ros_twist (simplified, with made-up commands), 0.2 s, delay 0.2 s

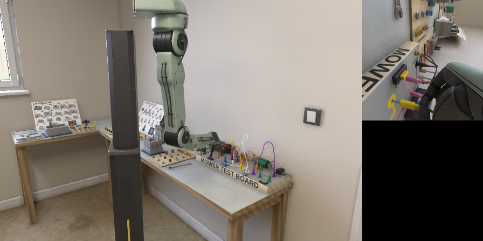R 451 445 88, 75 38 -54, -45 89 0, 0, tips 22 49 128, 25 62 131, 8 55 75, -14 52 67. Base. Camera -58 -1091 671, 16 96 -23, 99 -16 0

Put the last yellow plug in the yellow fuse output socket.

twist: {linear: {x: -0.001, y: 0.000, z: -0.011}, angular: {x: 0.00, y: 0.00, z: 0.00}}
gripper: {position: 0.000}
thumb: {thumb_x: 0.000, thumb_y: 0.000, thumb_z: 0.000}
index: {index_x: 0.000, index_y: 0.000, index_z: 0.000}
middle: {middle_x: 0.000, middle_y: 0.000, middle_z: 0.000}
ring: {ring_x: 0.000, ring_y: 0.000, ring_z: 0.000}
cmd_vel: {linear: {x: 0.000, y: 0.000}, angular: {z: 0.00}}
